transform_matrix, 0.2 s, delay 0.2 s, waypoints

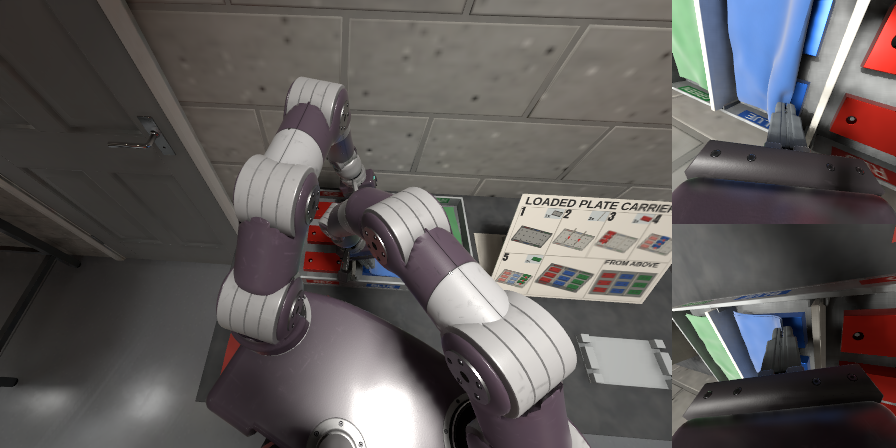R 327 107 67, 16 -36 -92, -38 84 -39, 2. L 505 192 66, 17 -36 -92, -38 83 -40, 2. Base. Camera 2 34 819, 45 24 -86, 48 -88 0
right matrix: -0.911 -0.379 0.163 0.327 -0.413 0.837 -0.360 0.107 0.000 -0.395 -0.919 0.067; gripper: 0.002
left matrix: -0.910 -0.379 0.167 0.505 -0.414 0.835 -0.363 0.192 -0.002 -0.400 -0.917 0.066; gripper: 0.002
base: 0.000 0.000 0.000

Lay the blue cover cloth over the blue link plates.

right matrix: -0.910 -0.382 0.159 0.326 -0.414 0.837 -0.356 0.110 0.003 -0.390 -0.921 0.065; gripper: 0.000
left matrix: -0.910 -0.380 0.168 0.502 -0.415 0.835 -0.361 0.196 -0.003 -0.398 -0.917 0.063; gripper: 0.000
base: 0.001 0.000 0.000
